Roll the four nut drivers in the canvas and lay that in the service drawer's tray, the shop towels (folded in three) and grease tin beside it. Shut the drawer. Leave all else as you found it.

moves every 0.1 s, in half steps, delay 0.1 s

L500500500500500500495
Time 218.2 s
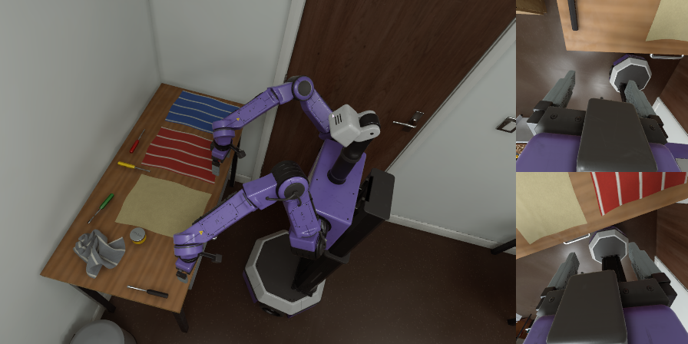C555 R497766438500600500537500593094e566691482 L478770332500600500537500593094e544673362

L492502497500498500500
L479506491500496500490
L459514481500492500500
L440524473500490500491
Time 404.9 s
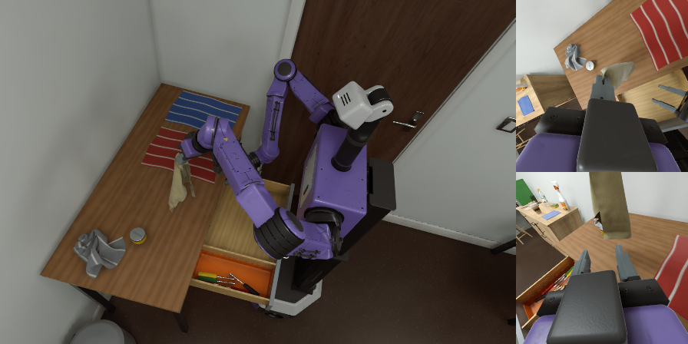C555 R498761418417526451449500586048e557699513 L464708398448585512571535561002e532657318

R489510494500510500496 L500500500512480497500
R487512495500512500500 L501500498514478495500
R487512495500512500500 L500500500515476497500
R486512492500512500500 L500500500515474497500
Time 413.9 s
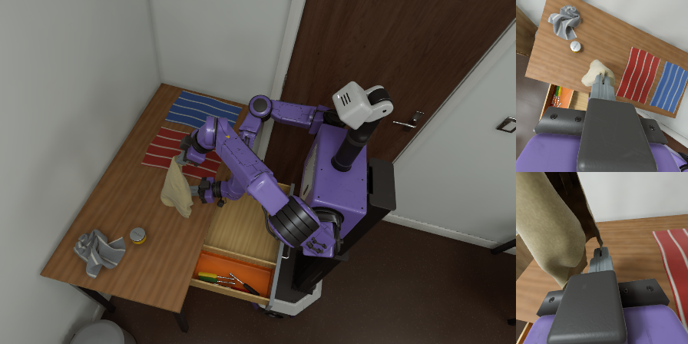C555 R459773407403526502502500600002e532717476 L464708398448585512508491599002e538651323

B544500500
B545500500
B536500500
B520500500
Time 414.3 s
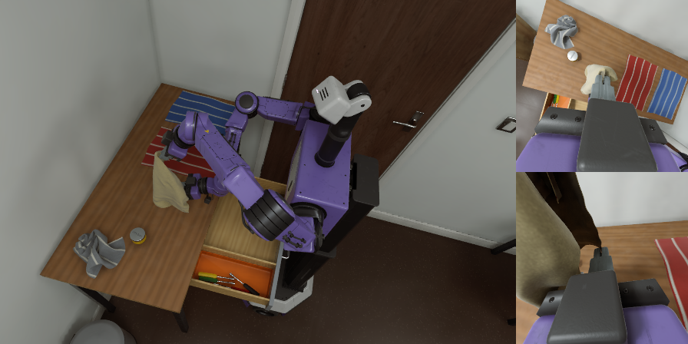C555 R443774411404526502502500600002e516717480 L447708402449585512508491599002e523651326

hold
hold
hold
hold
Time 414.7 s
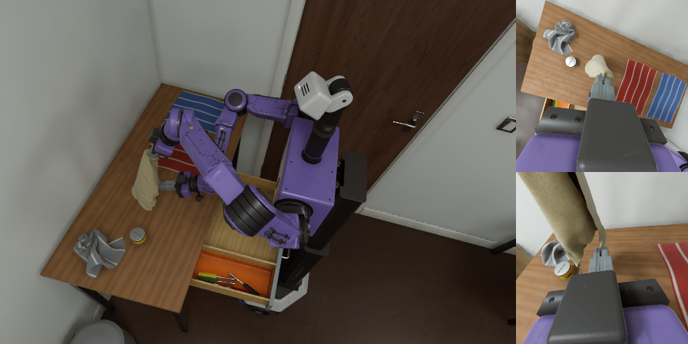C555 R438774412404526502502500600002e511717481 L442708403449585512508491599002e518651327

hold
hold
hold
hold
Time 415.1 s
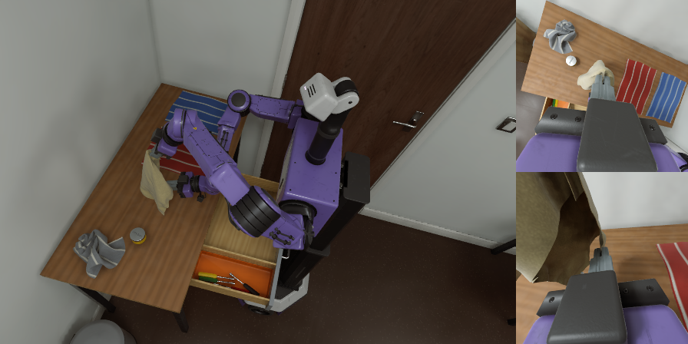C555 R437774412404526502502500600002e511717481 L442709403449585512508491599002e518651327

hold
hold
hold
hold
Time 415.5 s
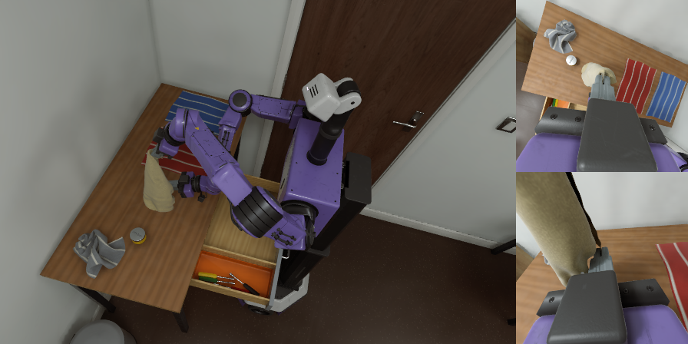C555 R439773412403526502502500600002e511717481 L444707402448585512508491599002e518651327

hold
hold
hold
hold
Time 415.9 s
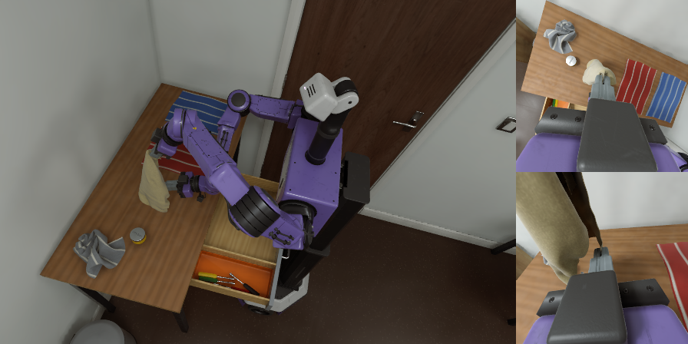C555 R438773412403526502502500600002e511717481 L443708403449585512508491599002e518651327

hold
hold
hold
hold
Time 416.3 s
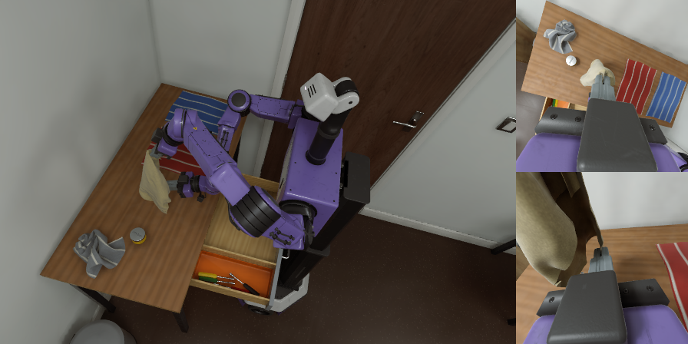C555 R438773412403526502502500600002e511717481 L443708403448585512508491599002e518651327

hold
hold
hold
hold
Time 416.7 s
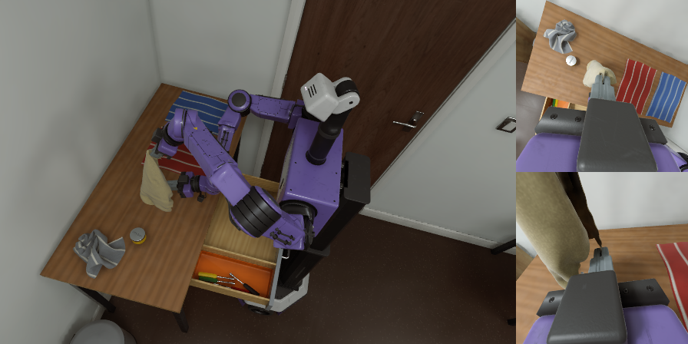C555 R438773412403526502502500600002e511717481 L443708403448585512508491599002e518651327

hold
hold
hold
hold
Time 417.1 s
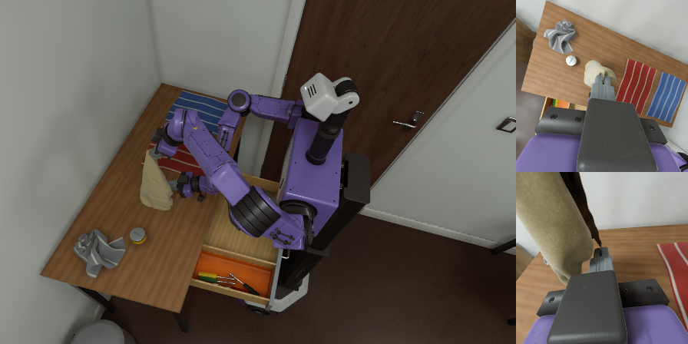C555 R438773412403526502502500600002e511717481 L443708403448585512508491599002e518651327

hold
hold
hold
hold
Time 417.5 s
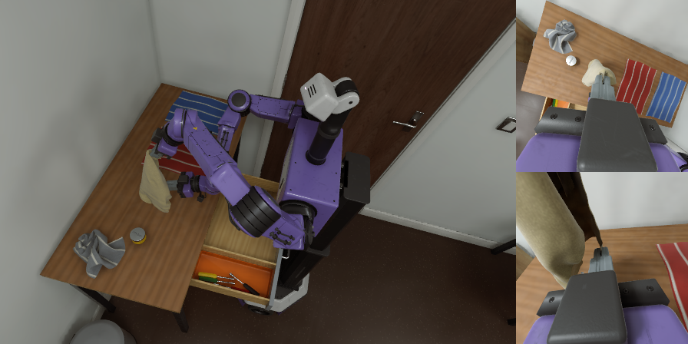C555 R438773412403526502502500600002e511717481 L443708403448585512508491599002e518651327

hold
hold
hold
hold
